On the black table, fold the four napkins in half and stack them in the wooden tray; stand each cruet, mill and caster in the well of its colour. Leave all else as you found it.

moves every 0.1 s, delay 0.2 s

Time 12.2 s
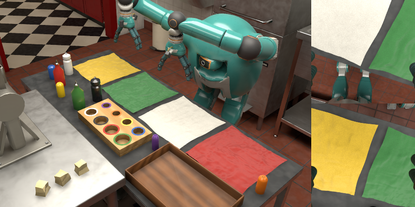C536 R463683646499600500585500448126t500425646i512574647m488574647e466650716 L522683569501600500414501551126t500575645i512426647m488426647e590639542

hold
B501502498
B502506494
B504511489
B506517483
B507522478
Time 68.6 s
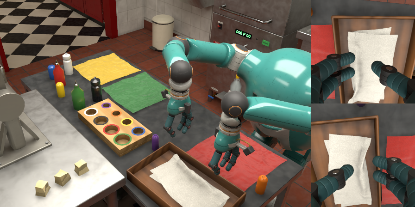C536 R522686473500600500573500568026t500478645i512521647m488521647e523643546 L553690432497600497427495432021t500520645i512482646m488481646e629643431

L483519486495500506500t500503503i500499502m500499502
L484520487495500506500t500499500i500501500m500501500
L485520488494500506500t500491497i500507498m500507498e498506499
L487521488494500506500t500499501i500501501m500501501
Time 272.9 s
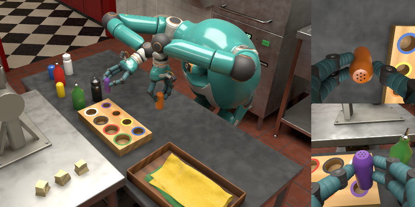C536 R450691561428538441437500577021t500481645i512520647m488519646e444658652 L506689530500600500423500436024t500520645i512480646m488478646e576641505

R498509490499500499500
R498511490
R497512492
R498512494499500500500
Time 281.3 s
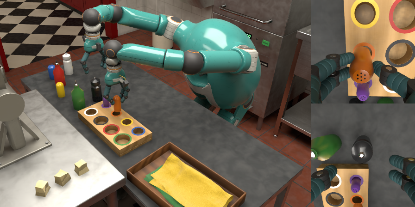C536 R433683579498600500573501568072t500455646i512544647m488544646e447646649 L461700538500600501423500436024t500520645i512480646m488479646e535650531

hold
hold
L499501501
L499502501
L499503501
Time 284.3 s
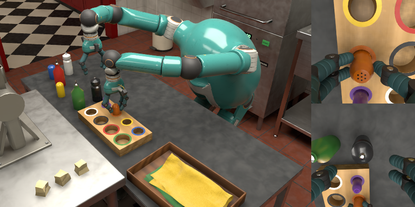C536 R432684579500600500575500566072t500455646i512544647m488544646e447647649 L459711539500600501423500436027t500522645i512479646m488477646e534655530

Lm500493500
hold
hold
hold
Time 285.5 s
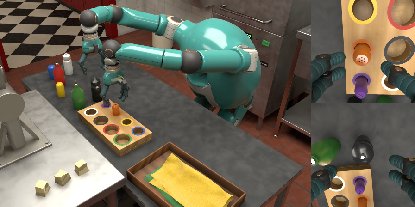C536 R432684579500600500579500561072t500455645i512544647m488544646e447647649 L459698539500600501423500436049t500533645i512468646m488468646e534650532

R499504500500506500500t500501500 L529481489
R499504500500507500500 L536484487
R500505500500506500500 L537488487
R500505500500506500500 L535491488500499500500
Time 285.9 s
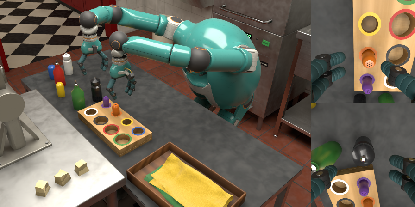C536 R431686579500600500585500553072t500455646i512544647m488544646e447647649 L469690536499600500423500436049t500534645i512467646m488467646e541644526

R500505500500506500500m500499500 L533493489500498500500
R500507500500506500500i500499500 L531495490500497499500
R500509500500506500500i500500499 L531496489500497499500e528494485
R500511500500506500500t500504500i500497500m500497500 L531496489500497499500
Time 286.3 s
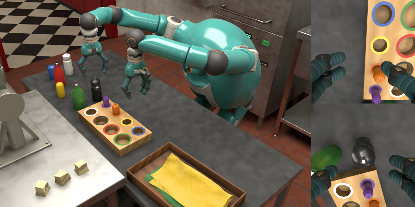C536 R431688579500600500589500545072t500455646i512544647m488544646e447648650 L484686531499600500424499435049t500534645i512467646m488467646e555641515

R500512501500506500500t500502500i500498500m500498500 L532496490501497500500
R500512501500504500500t500504500i500496500m500496500 L533496490500497500500
R500512500t500501500i500499500m500499500 L533497489500497499500
R500512500t500500499 L532497489500497499500
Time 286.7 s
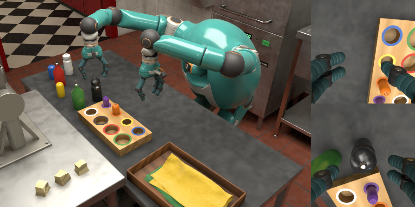C536 R431693579500600500593500537067t500457646i512542647m488542646e446650650 L498684526499600500427500431049t500534645i512467646m488467646e568640509

R500512500t500499500 L533497489500497499500
R500512500e499502501 L534498489500497499500
R500512500t500501500i500499500m500499500e499502502 L534498489500497500500
R500512500e499503502 L534498489500497500500
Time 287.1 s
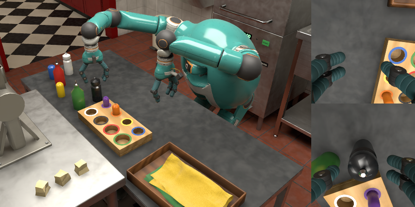C536 R431698579500600500593500537066t500458645i512541647m488541646e445653651 L512683522500600500430500428049t500534645i512467646m488467646e582640504

R500512500t500501500 L534499490500497500500
R500512500t500504500i500496500m500496500 L534499490500497499500
R500511500t500502500i500498500m500498500 L534499489500497499500
R500510500t500505500i500497500m500497500 L529500491
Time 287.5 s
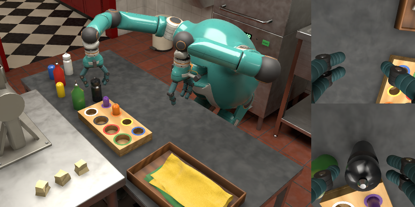C536 R431703579500600500593500537064t500459645i512540647m488540646e445654652 L527682518499600500434499425049t500534645i512467646m488467646e597640502

R500507500t500500501i500501500m500500501 L520500494500498500500
R500504500t500499500i500501500m500501500 L510500497
Rt500498500i500501500m500501500 L503500499
hold
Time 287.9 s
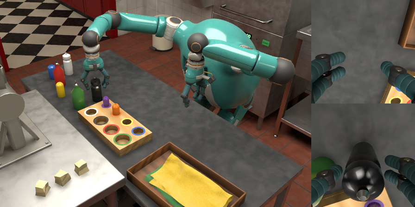C536 R431707579500600500593500537059t500462646i512538647m488538647e444656652 L538682514499600500436500423049t500534645i512467646m488467646e609642502

hold
R499500500t500501500i500499500m500499500
R499500501t500505500i500497500m500497500
Rt500503500
Rt500505500i500495500m500495500
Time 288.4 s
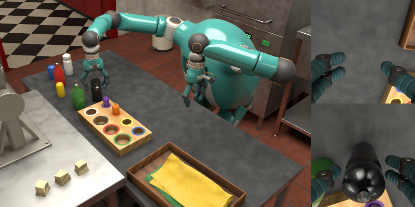C536 R431707579500600500593500537061t500461645i512538647m488538647e444656652 L538682514500600500436500423049t500534645i512467646m488467646e610642502

Rt500505500i500495500m500495500
Rt500505500i500495500m500495500
Rt500505500i500495500m500495500
Rt500505500i500495500m500495500
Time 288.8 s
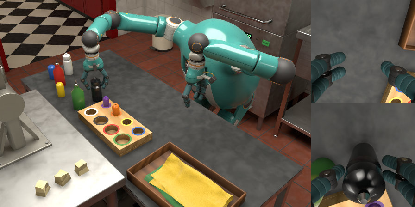C536 R431707579500600500593500537050t500466646i512533647m488534647e444656652 L538682514500600500436500423049t500534645i512467646m488467646e610642502

Rt500505500i500495500m500495500
Rt500499500i500495500m500499500
Rt500504499i500497499m500497499
Rt500511497i500493498m500491498
Rt500519495i500489497m500487497
Rt500519494i500487497m500486497
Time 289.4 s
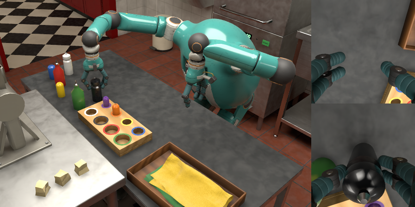C536 R431707579500600500593500537042t500470646i512528647m488529647e444656652 L538682514500600500436500423049t500534645i512467646m488467646e610642502

Rt500519494
Ri500486496m500485496
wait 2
R500494500
R500488500
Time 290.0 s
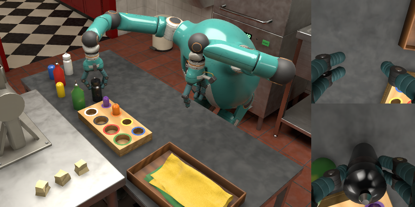C536 R431707579500600500593500537040t500472645i512528646m488529647e444656652 L538682514500600500436500423049t500534645i512467646m488467646e610642502

R500481500500501500500
R500476500
R500474501500502500500
R499475502500503500500
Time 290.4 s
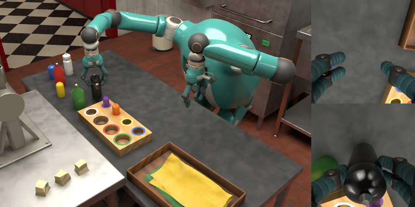C536 R431702579500600500593500536040t500472645i512528646m488529647e445654652 L538682514500600500436500423049t500534645i512467646m488467646e610642502

R498475505500504500500
R499475506500504500500
R498475508500504500500
R498477509500504500500
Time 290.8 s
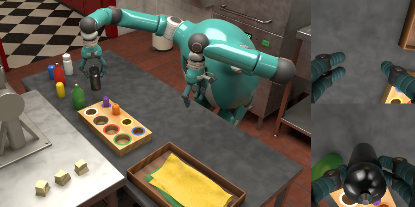C536 R430691581500600500595500532040t500472645i512528646m488529647e446650652 L538682514500600500436500423049t500534645i512467646m488467646e610642502

R498481508500503500500
R498487506500502500500
R499493503
R500497502
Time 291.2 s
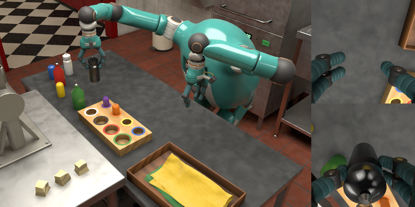C536 R430682584500600500596500527040t500472645i512528646m488529647e447646653 L538682514500600500436500423049t500534645i512467646m488467646e610642502

hold
hold
B500500501
B500499507
B501498520
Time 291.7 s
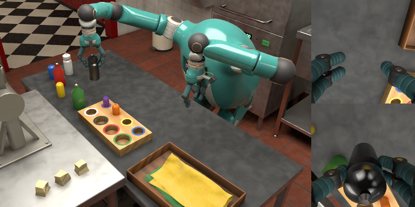C536 R429681585500600500596500527040t500472645i512528646m488529647e447645654 L538682514500600500436500423049t500534645i512467646m488467646e610642502

B501497534
R500500499 B501496547
B502496558
B502495567
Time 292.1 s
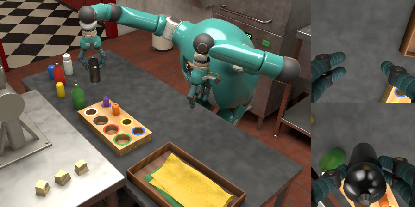C536 R432681577500600500595500532040t500472645i512528646m488529647e445645647 L544682513500600500441500419049t500534645i512467646m488467646e616642504

B502495572
B502494574
B503494573
B502495570
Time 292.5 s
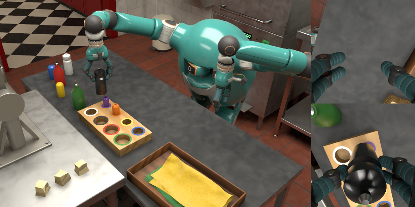C536 R444681551500600500587500549040t500472645i512528646m488529647e444645622 L566682510500600500457500410049t500534645i512467646m488467646e639642515

B502495564
B502496554
B501497542
B501498529
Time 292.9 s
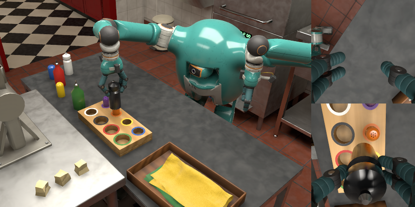C536 R462681526500600501575500567040t500472645i512528646m488529647e447645596 L591682511500600500477500403049t500534645i512467646m488467646e661642532

B500499515
hold
hold
hold
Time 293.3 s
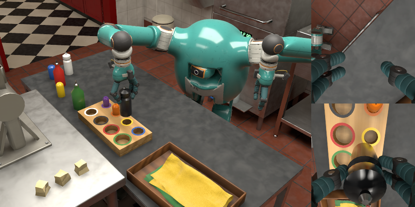C536 R472681516500600500568500573040t500472645i512528646m488529647e451645584 L602682513500600500486500401049t500534645i512467646m488467646e669642541

hold
hold
R493499502
R485499505500501500500
